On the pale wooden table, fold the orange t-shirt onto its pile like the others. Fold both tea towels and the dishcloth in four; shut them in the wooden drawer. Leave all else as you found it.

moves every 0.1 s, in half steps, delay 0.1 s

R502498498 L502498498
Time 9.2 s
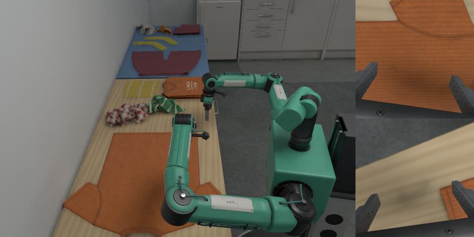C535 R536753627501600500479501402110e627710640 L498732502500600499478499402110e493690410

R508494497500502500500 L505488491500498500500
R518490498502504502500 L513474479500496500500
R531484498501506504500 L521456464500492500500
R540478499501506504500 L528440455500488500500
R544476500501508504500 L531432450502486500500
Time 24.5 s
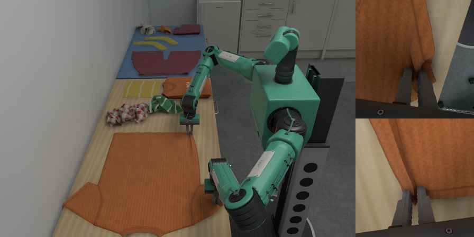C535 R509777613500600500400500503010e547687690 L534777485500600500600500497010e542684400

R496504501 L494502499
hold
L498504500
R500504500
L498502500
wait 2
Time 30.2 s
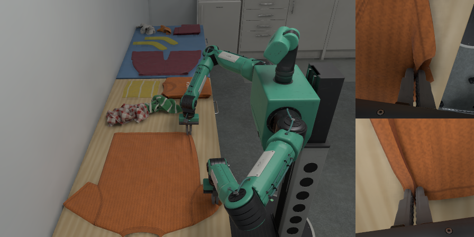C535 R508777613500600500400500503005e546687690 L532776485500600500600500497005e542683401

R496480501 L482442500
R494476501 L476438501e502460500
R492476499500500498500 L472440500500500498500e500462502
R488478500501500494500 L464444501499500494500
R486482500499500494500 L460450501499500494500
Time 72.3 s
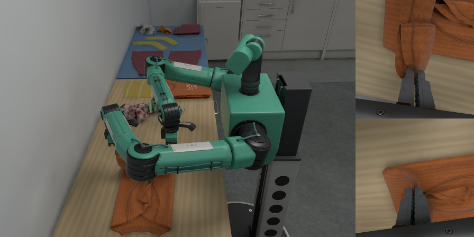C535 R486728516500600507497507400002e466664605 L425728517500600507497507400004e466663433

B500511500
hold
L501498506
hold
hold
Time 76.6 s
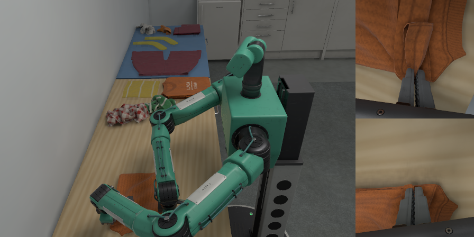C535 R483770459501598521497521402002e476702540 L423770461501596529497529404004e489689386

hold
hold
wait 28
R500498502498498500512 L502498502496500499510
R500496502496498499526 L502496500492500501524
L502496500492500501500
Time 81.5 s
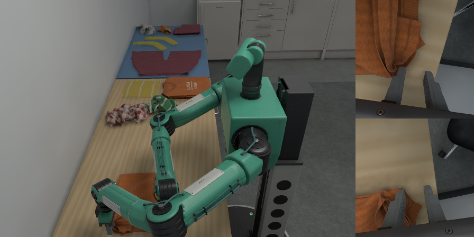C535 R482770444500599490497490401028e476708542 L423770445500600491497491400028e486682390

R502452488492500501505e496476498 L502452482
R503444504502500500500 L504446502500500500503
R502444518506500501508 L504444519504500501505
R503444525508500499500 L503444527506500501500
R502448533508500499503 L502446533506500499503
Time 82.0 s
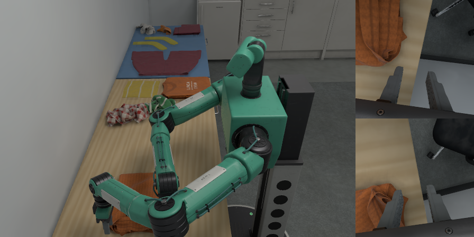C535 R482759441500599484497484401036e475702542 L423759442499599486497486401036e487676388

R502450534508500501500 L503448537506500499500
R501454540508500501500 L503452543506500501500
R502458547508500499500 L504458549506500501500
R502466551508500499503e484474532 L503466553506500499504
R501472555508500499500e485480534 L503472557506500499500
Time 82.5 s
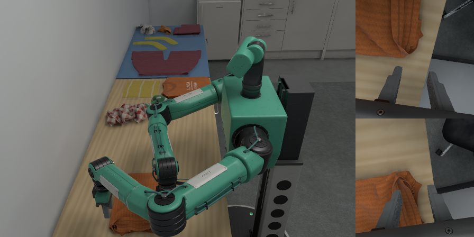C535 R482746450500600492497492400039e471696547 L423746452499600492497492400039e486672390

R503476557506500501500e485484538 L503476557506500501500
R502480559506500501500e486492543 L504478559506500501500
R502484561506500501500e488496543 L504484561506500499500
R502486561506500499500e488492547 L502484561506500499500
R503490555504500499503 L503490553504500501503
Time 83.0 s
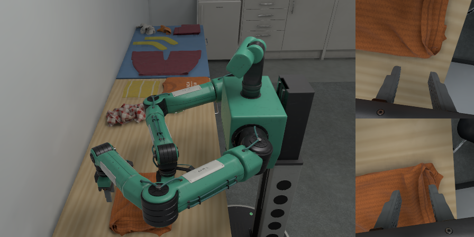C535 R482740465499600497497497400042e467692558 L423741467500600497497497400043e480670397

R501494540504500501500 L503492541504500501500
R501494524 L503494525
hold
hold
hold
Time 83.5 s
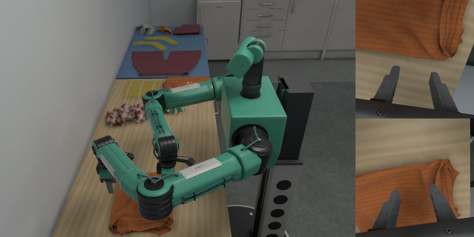C535 R482739474500600500497500400045e466690565 L424739476500600500497500400046e477670401

L502498502
hold
hold
hold
R503502521 L503502521
R503508541 L503506541500500500497
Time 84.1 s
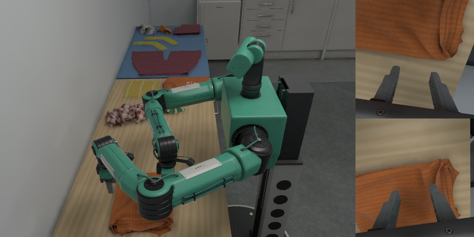C535 R482739474500600500497500400045e466690565 L424739476500600500497500400046e477670401

R502512563 L502512563
R500516575500500500497 L502514575
R502518581 L504516579e465506564
R502520579 L504518579500500502500
R502522577 L504520577
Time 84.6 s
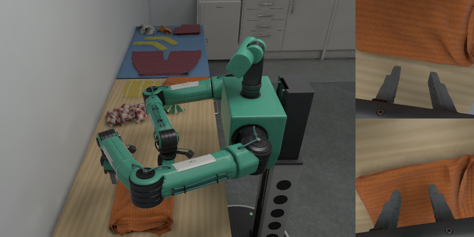C535 R483744492500600500497500400042e465693581 L424744494500600500497500400043e470671413

R502526577 L504526577500500500497
R502530575 L501530573
R503536571500498498497e514512576 L501534571
R501544567e519518573 L502544565
R500552559500500500500e522528565 L502552559
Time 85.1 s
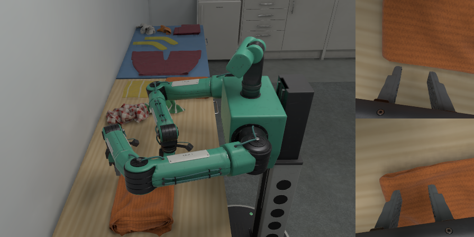C535 R483752512501600500498500400039e467697601 L424752514500600500497500400040e464676430

R500560550e521528553 L500558548
R499562540e521530543 L499560538
R501552526e516528528 L501552524
R502538512 L503538510
R502520502 L504520502
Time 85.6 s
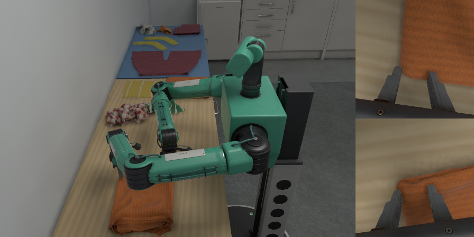C535 R483767523501600500498500400039e473705614 L424767524500600499497500400040e461685443

hold
hold
R502498500
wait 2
L500498498
L502498496
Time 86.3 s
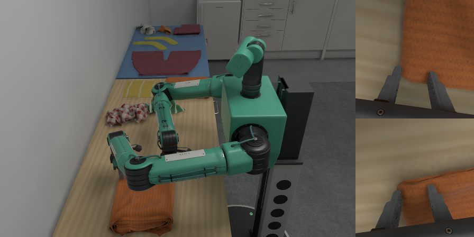C535 R483769523501600500498500400039e473706615 L424769524500600500497500400040e461687443

hold
hold
hold
R502506500 L500506500
R502520500 L500520500
R500530500 L502530500
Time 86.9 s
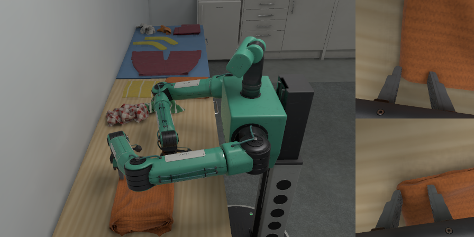C535 R483769523501600500498500400039e473707615 L424769524500600500497500400040e461687443

R500528498 L502528500
R502522498 L502520500
R504512501 L502512498
R502504500
hold
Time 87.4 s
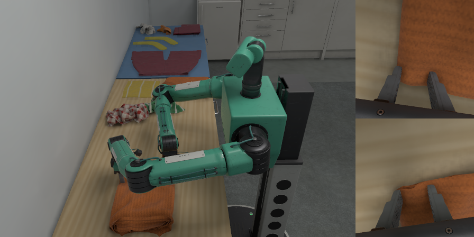C535 R483775523501600500498500400039e474710615 L424775524500600500497500400040e461690444

L502506498
R502504500
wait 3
R502504500500500500494 L502506498500500500494
L502506496
R502504496502500500494 L503506494500500500494
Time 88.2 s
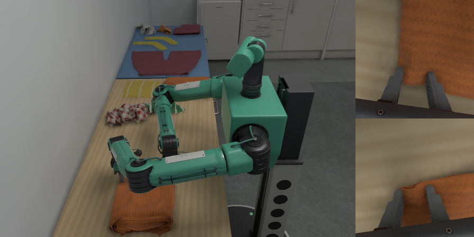C535 R483775523500600499498499400034e474710615 L424775524500600500497500400034e461690444

R503504494 L503506492
R501504492500500500493 L503506492500500500493
R501504492 L503506490
R501504492500500500494 L501506490500500500493
R503504492 L502506488
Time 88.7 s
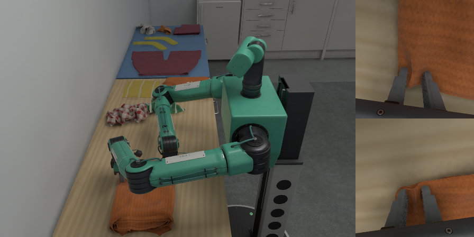C535 R483775522500600500498500400017e474710613 L424775523499600500497500400017e462690443

R503504492500500498494 L503508490500500500494
R503506492 L501506490
R501504490500500500496 L501506490500500500495
R501504490 L502506488
R503506492 L504508488
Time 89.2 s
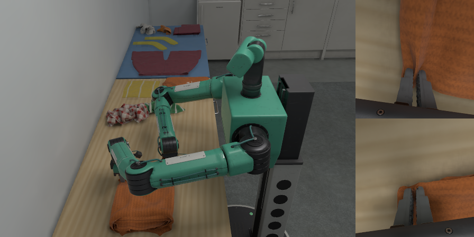C535 R483775520500600500498500400006e473711611 L424775521499600501497501400007e462690441

R503504494
R503504494 L501506492
hold
hold
hold
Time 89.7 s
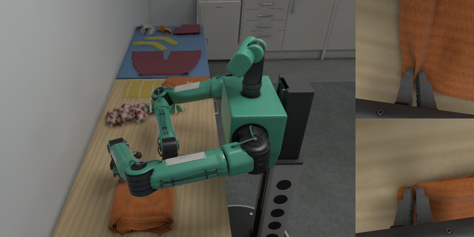C535 R483776519500600500498500400006e473711610 L424775520499600501497501400007e462690440

R502506498 L502508496
hold
hold
R502504498
hold
hold
R502506498 L502506496
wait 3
R502504498
hold
hold
R502506498
hold
hold
L501508496
hold
R502504498
hold
R502506498
L503506494
hold
hold
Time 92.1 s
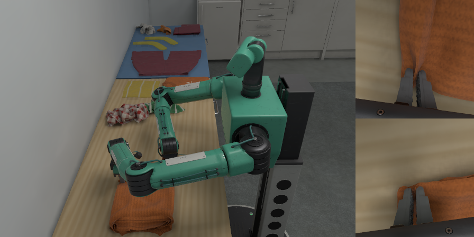C535 R483776519500600500498500400006e473711610 L424775520499600501497501400007e462690440

R502504498
hold
hold
hold
R502506498
L501508496
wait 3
R502504498 L502506496
L502506496498500500500
hold
R502506498
hold
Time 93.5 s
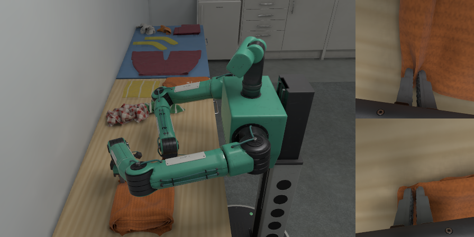C535 R483776519500600500498500400006e473711610 L424775520499600500497500400007e462690440

L501508496
R502504498
hold
hold
R502506498 L502506496
hold
hold
hold
hold
L501508496
hold
hold
hold
R502504498
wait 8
R502490496 L501494494
R504474497 L501478494
R505456493500500498495 L499458494
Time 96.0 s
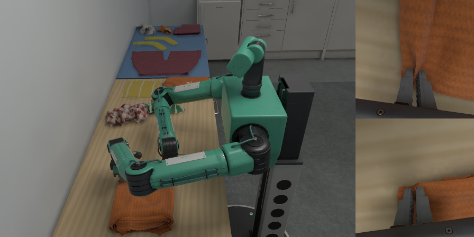C535 R483775519500600500498500400006e473711610 L424775520500600500497500400006e462690440

R505442491 L501440492500502500500
R504438488 L501436492
R504438486 L501438490
R502440486 L500438486
R502440482e488468486 L500440482
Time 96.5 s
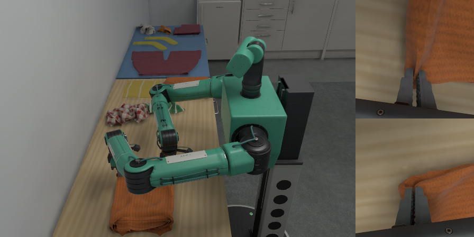C535 R483761516501600500498500400003e470704608 L423761518500600500497500400006e462682436

R503440480e487462478 L501440480
R503442478 L501440478
R501442480 L503440480
R501440480 L503440480
R503440480 L503442480
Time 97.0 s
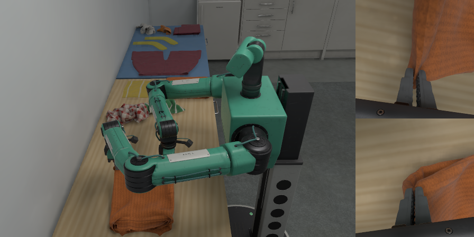C535 R483745511501600500497500400003e467695602 L423745512500600500497500400006e464674430

R503440480 L501440480
R503442480 L501440480
R503442480 L501440480
R503442480498500500500 L503442480e510470485
R501440480e496446483 L503440480e509468489
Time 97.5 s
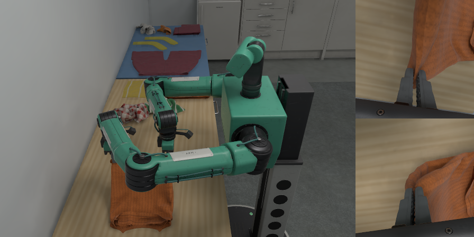C535 R482729505501600500497500400003e465686595 L423729507500600500497500400006e466666424

R503440480e498428484 L503440480
R503442480e500438482 L503442480
R502454484e500468484 L502454484
R501470490e502484488 L502470488
R501484496e501492496 L499482496
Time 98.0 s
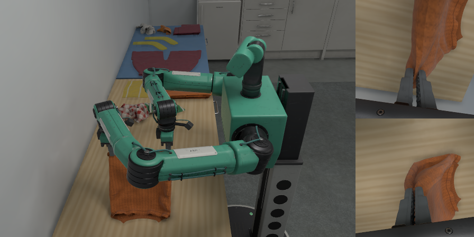C535 R482714500501600500497500400003e464672590 L423715501500600500497500400006e469658420

L502494500
hold
hold
R504498502
hold
L502498502
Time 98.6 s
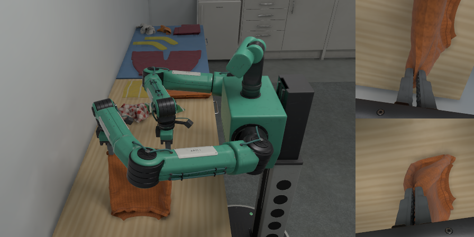C535 R482713499501600500497500400003e464671589 L423713500500600500497500400006e470658420

L501498504
hold
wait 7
R502492500e500498500 L502492500e498498504
R502482500e500488500 L502482500e498488504
R504472501e500476500 L504472502e498476504
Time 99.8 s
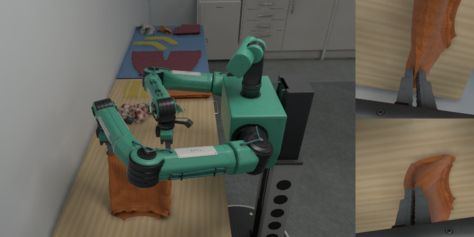C535 R482712499501600500497500400003e464671589 L422713501500600500497500400006e470657420

R504462502e500466502 L504462502e497466506
R504452502e500460502 L504452502e497462506
R502446502e500456500 L502446500e497458506
R502450500e500456500 L502448500e497456506
R502456500e500458500 L502454500e497458506
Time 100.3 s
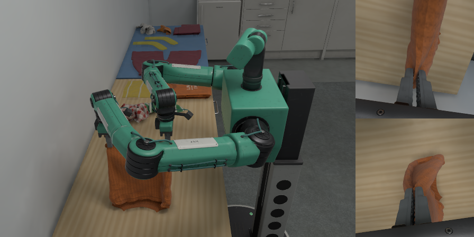C535 R482701499501600500497500400003e464661589 L423702501500600500497500400006e470648420

R504458502e500462502 L502458502e497462506
R504456502e500462502 L502456502e497462506
R504458502e500464502 L504458502e497464506
R502460500e500464500 L504460501e498466504
R502462500e500466500 L502462500e498466504
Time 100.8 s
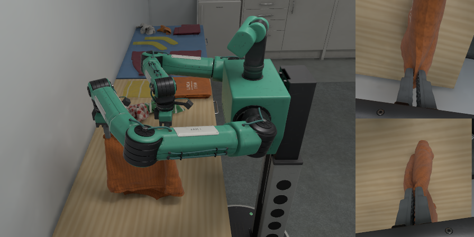C535 R482690499501600500497500400003e465649589 L422690501500600500497500400006e470636420

R502462500e500466502 L502462500e497466506
R504466502e500470502 L502466502e497470506
R504466502e500470502 L502464502e497470506
R502464502e500468502 L502462502e497470506
R502468502e500470502 L504466502e498472504
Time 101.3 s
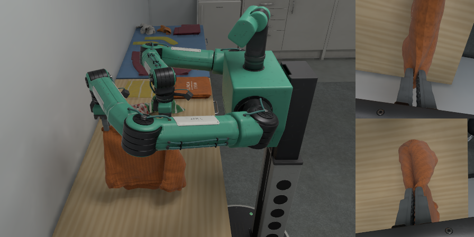C535 R482680499501600500497500400003e465640589 L422681501500600500497500400006e470627420

R504466501e500470500 L504466501e498470504
R504464501e500470500 L502466500e498468504
R504464502e500470502 L502464502e497468506
R502466502e500470502 L504464502e495470505
R502460502e500464502 L504460502e498466504
